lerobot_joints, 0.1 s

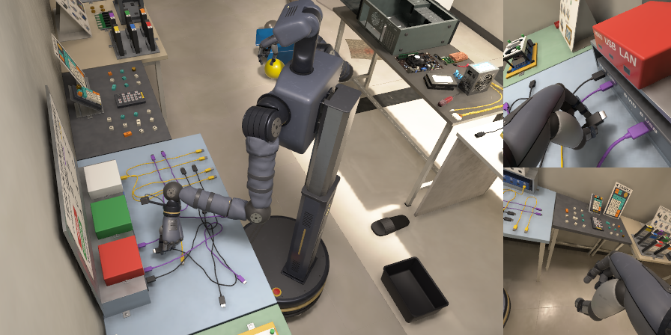R joints -16 50 40 121 84 -90 -12, 366 -398 294, -9 18 -98, 90 43 0, 16, tips 15 25 125, 15 69 126, 7 43 74, -10 40 66, -22 39 60. L joints -14 15 22 105 -24 -100 122, 278 545 50, 21 27 -94, 75 -66 -2, 5, tips 16 -33 124, 15 -62 126, 7 -45 62, -10 -43 56, -22 -42 51. Torso joints 821. Base. Camera -358 1142 1423, 30 -60 -74, -87 -49 5
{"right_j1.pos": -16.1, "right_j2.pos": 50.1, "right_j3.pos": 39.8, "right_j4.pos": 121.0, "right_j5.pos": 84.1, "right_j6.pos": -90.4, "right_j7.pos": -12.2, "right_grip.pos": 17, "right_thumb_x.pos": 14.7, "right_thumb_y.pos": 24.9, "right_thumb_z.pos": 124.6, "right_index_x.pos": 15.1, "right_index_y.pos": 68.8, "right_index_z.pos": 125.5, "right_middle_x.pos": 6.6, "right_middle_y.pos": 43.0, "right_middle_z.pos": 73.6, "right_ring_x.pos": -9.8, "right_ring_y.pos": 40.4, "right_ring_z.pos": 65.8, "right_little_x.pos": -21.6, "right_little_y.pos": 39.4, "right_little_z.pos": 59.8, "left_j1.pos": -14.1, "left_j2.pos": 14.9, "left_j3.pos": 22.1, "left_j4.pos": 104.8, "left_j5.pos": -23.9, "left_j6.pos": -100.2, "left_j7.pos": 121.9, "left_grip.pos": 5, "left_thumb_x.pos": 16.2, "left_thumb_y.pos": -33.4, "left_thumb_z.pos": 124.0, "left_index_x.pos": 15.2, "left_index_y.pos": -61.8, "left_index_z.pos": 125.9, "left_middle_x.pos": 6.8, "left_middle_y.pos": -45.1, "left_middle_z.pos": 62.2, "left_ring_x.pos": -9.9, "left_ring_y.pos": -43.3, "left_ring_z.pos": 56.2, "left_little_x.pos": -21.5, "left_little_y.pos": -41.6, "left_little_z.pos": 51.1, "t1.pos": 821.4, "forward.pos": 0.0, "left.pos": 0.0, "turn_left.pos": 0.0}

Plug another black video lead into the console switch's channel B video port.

{"right_j1.pos": -16.2, "right_j2.pos": 50.0, "right_j3.pos": 40.0, "right_j4.pos": 121.1, "right_j5.pos": 84.1, "right_j6.pos": -90.5, "right_j7.pos": -12.3, "right_grip.pos": 16, "right_thumb_x.pos": 14.8, "right_thumb_y.pos": 25.4, "right_thumb_z.pos": 124.2, "right_index_x.pos": 14.9, "right_index_y.pos": 69.0, "right_index_z.pos": 125.5, "right_middle_x.pos": 6.6, "right_middle_y.pos": 43.2, "right_middle_z.pos": 73.8, "right_ring_x.pos": -9.9, "right_ring_y.pos": 40.4, "right_ring_z.pos": 65.7, "right_little_x.pos": -21.3, "right_little_y.pos": 39.2, "right_little_z.pos": 59.3, "left_j1.pos": -9.4, "left_j2.pos": 16.5, "left_j3.pos": 22.1, "left_j4.pos": 98.7, "left_j5.pos": -25.0, "left_j6.pos": -99.9, "left_j7.pos": 122.6, "left_grip.pos": 0, "left_thumb_x.pos": 19.7, "left_thumb_y.pos": -60.8, "left_thumb_z.pos": 112.7, "left_index_x.pos": 20.2, "left_index_y.pos": -32.9, "left_index_z.pos": 112.9, "left_middle_x.pos": 6.7, "left_middle_y.pos": -44.7, "left_middle_z.pos": 62.6, "left_ring_x.pos": -10.2, "left_ring_y.pos": -42.7, "left_ring_z.pos": 56.0, "left_little_x.pos": -20.8, "left_little_y.pos": -40.8, "left_little_z.pos": 51.6, "t1.pos": 821.4, "forward.pos": 0.0, "left.pos": 0.0, "turn_left.pos": 0.0}
